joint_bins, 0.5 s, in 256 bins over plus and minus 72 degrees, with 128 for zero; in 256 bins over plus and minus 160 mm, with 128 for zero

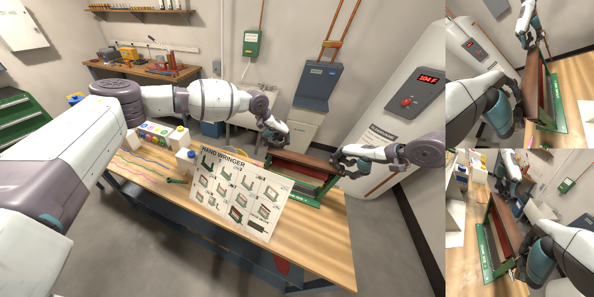R joints 69 83 -66 115 81 -47 4, 591 -404 240, -1 1 -100, 87 49 -1, 1, tips 22 42 133, 27 71 135, 9 54 83. L joints 100 22 -98 87 97 -45 -16, 703 -141 239, 1 0 -100, -23 97 0, 0, tips 23 -45 132, 34 -73 135, 9 -54 85. Torso joints 544. Base. Camera 143 12 728, 71 12 -69, 16 -99 0

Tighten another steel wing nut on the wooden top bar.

127 122 129 142 75 94 224 0 128 128 128 128 128 128 128 130 125 113 123 152 115 135 101 86 0 128 127 128 128 129 128 128 128 125 128 128 128 128
